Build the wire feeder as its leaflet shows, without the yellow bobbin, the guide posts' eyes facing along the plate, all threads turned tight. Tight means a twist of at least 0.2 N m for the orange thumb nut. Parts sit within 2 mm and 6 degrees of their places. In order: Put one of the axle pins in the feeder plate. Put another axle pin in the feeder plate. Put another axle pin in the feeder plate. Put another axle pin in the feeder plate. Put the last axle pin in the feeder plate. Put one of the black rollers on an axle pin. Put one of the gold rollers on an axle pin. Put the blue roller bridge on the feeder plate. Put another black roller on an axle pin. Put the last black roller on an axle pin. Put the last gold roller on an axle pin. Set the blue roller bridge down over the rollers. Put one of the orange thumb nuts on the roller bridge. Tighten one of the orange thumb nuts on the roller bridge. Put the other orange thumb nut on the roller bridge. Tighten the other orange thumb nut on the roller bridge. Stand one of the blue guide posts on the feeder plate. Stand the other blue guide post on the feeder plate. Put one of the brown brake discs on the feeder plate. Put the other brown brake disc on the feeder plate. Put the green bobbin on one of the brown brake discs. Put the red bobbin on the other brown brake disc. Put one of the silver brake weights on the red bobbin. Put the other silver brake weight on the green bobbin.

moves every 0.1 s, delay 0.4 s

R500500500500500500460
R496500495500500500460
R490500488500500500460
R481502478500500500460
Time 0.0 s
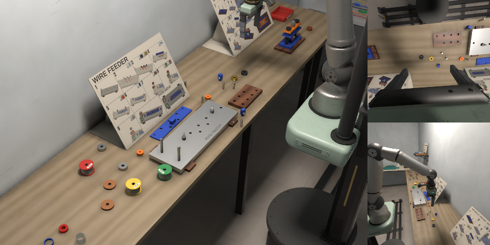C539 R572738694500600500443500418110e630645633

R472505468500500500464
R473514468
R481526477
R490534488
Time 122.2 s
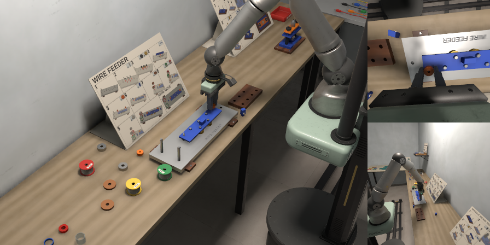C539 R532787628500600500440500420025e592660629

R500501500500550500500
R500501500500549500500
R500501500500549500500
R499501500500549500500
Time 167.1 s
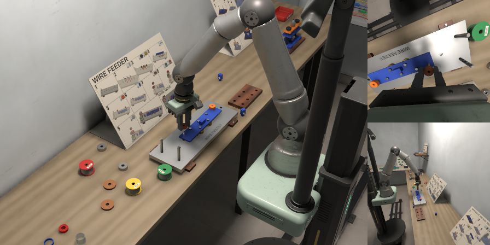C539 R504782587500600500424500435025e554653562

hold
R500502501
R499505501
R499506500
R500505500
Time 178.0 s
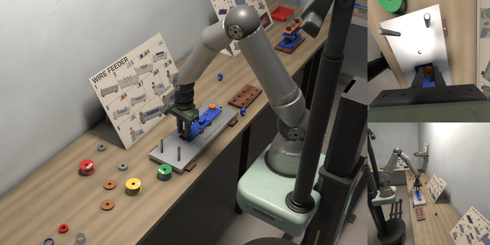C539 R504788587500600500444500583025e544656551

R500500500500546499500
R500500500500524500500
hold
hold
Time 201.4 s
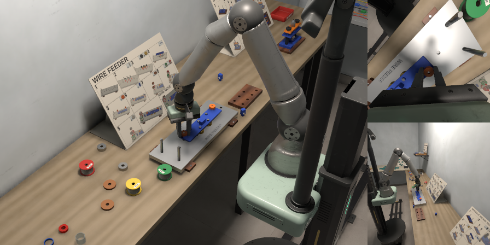C539 R504789587500600500404500471024e549656561

R500500500500520500500
R500500500500541500500
R500500500500548500500
R500500500500549500500
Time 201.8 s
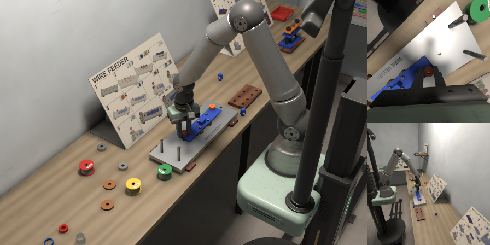C539 R504789587500600500407500462024e549656561

R500500500500550500500
R500500500500547500500
R500500500500529500500
hold
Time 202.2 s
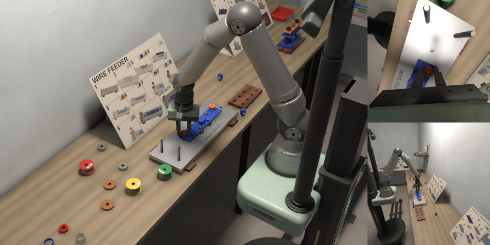C539 R504788587500600500404500527026e546656556

hold
R500500500500501500500
hold
R500500500500501500511
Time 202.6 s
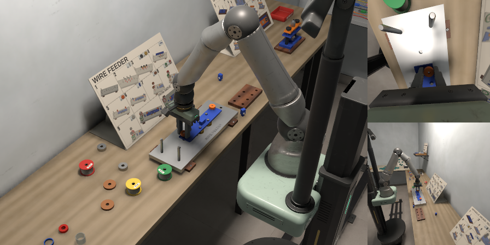C539 R504788587500600500425500566025e545656553

hold
hold
hold
R500499500
R501492501
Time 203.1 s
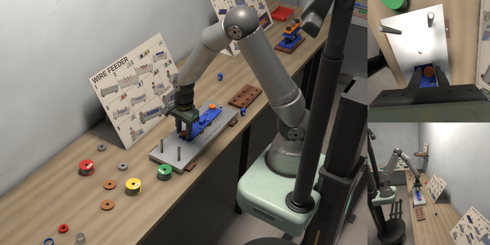C539 R504788587500600500425500566036e544656553

R504484503500500500494
R515479511500502500500
R527479520500504500500
R536486527500506500500
R540495531500506500500
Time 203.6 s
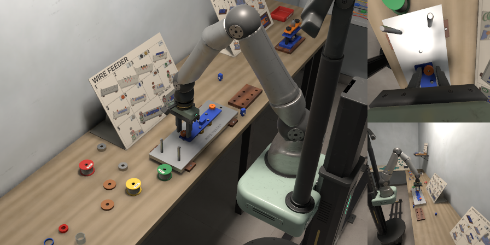C539 R504785587500600500425500567036e547655552

R541500532500506499500
R542500532500507499500
R541500531500507500500
R541500531500506500500
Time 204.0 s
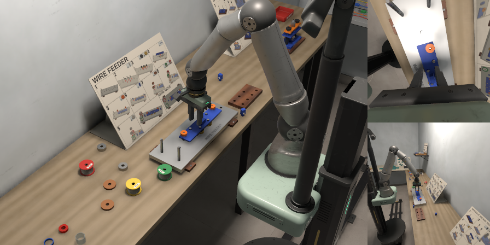C539 R519779598499600500431500572030e557650555

R541500532501506500500
R542500532501507499500
R541500531500507499500
R539502530500507500500
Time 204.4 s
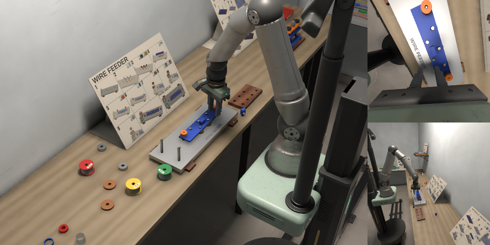C539 R537779612500600500438500579030e562650561

R535507526500506500500
R528512521500504500500
R516516513
R507517505
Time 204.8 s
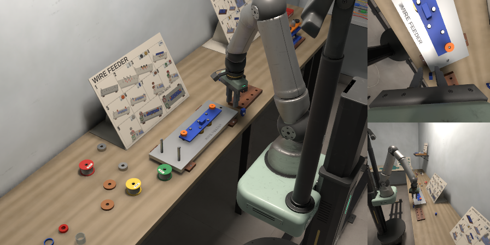C539 R555779625500600500447500585030e566651568

R502511501
hold
R500500500
hold
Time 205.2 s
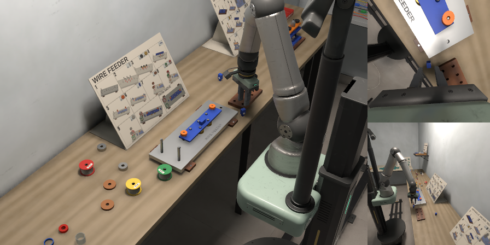C539 R564786631500600500450500587030e565654577

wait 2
R500508500
R499516499500499499500
R499520499
R500520500
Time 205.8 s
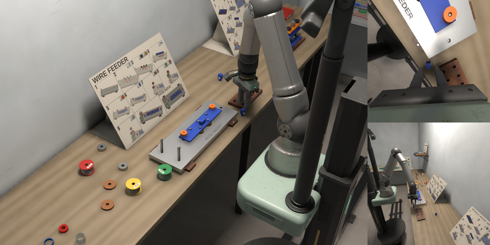C539 R564786631500600500450500587030e565655578

R501514501
R500507500
hold
hold
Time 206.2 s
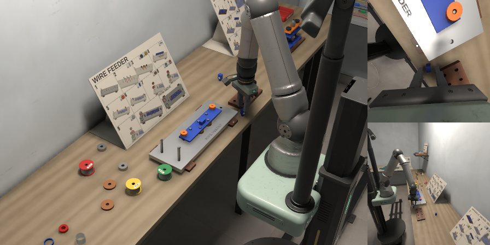C539 R564793631501600500449501586030e562659584

R500500500500500500470
hold
hold
hold
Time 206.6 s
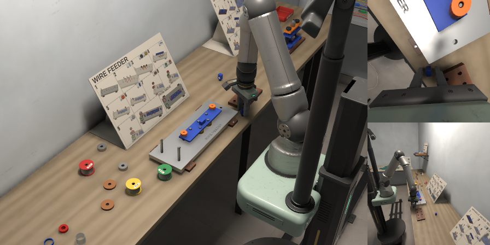C539 R564796631501600500449500586030e561659585

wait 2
R500491500
R500481500500498500500
R497476501500492500500
R493478502500485500500
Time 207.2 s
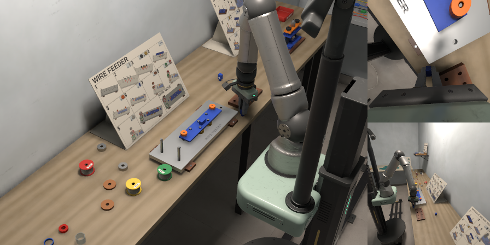C539 R564796631501600500449500586013e561659585

R490487502500476500500
R488495502500469500500
R488500503500467500500
R488500502500467500500
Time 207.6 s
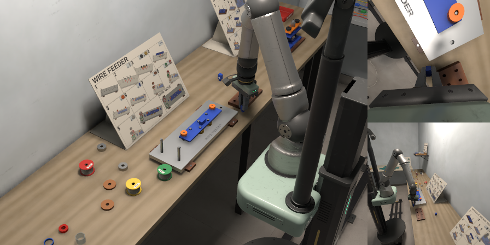C539 R563788631500600500442500582013e564655578

R487500502500467500500
R487500503500467500500
R487500503500467500500
R487500502500467500500
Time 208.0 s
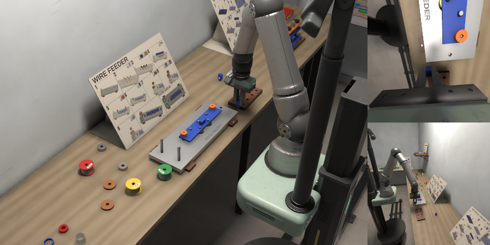C539 R558786632500600500412500547013e566655579

R487500502500466500500
R487500503499466500500
R488500503499467500500
R488500503500467500500
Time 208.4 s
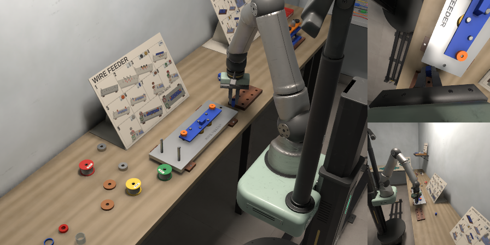C539 R552786633500600501400500498013e567655581

R489500502500467501500
R491501501500469501500
R492504502500478500500
R492507501500488500500
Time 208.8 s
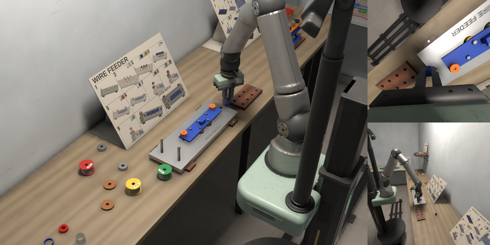C539 R546786635500600500414500449013e568656583

R495505501500494500500
R499501500
hold
hold
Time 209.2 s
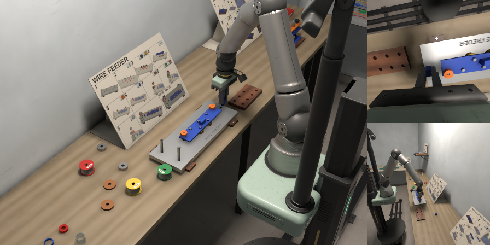C539 R542787636500600500441500420013e568658586

hold
R500502500
R500504500
R500505500
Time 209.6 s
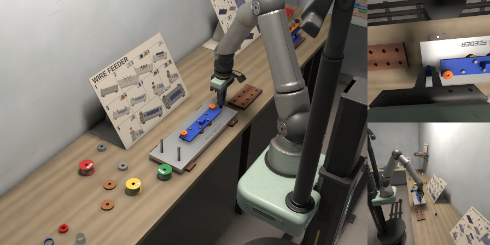C539 R542788636500600500443500418013e568658587

R500505500
R500504500
R500504500
R500504500
R500504500
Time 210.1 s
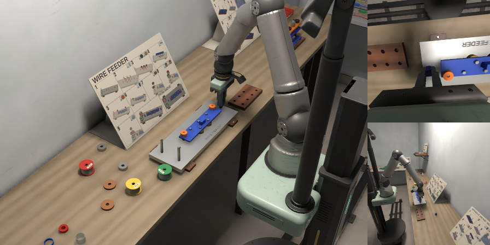C539 R542790636500600500443500418013e568659588

R500503500
hold
hold
R500501500500500500511
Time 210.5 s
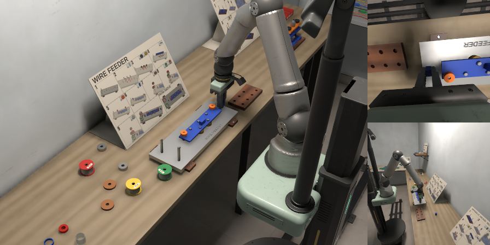C539 R542791636500600500443500418013e567660589

hold
hold
hold
R500495500
R500486500
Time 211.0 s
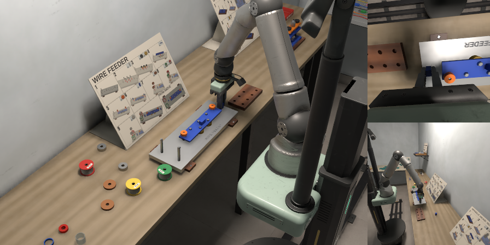C539 R542792636500600500443500418024e567660589

R501481510500501500506
R501482527500502500500
R501488542500502500500
R502495550500503500500
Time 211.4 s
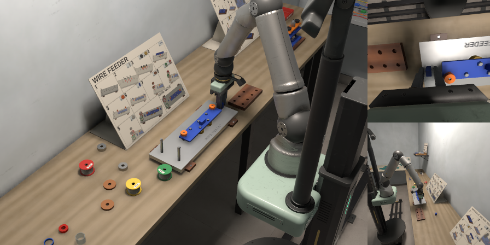C539 R542790636500600500443500418024e568659587

R502499554500503500500
R503501555500503500500
R503500554501503500500
R502500554501504500500
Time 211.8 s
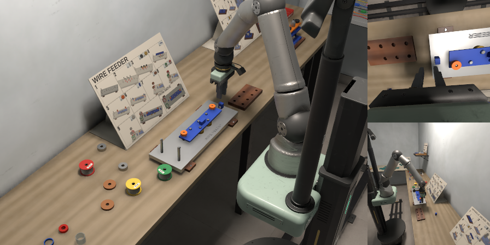C539 R542784649500600500441500419030e569662593

R502500554500504500500
R503501553500503500500
R502503544501502500500
R501507528
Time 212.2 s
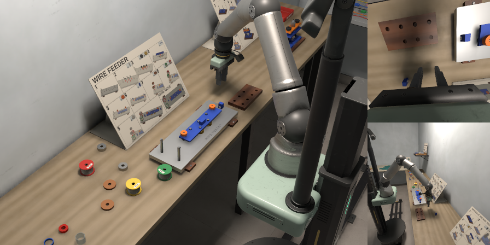C539 R544784673500600500437500422030e568673606

R500508514501501500500
hold
hold
hold
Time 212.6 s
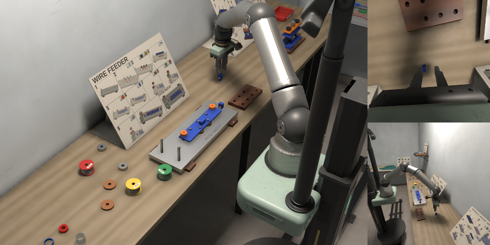C539 R545785693500600500434500425030e568686617

hold
R499508500500499500500
R499516500500498500500
R500521500
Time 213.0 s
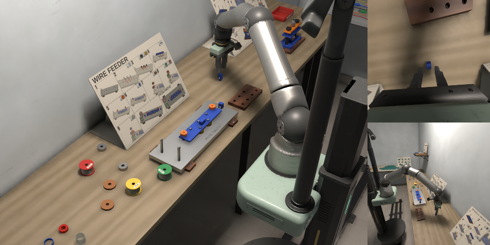C539 R545786695500600500433500426030e568688618

R500521500
R500515500
R500507500
R500501500
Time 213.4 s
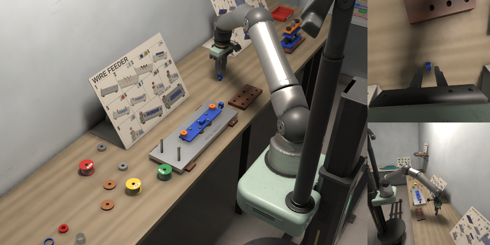C539 R545791695500600500435500424030e567690619

hold
R500500500500500500470
hold
R500500500
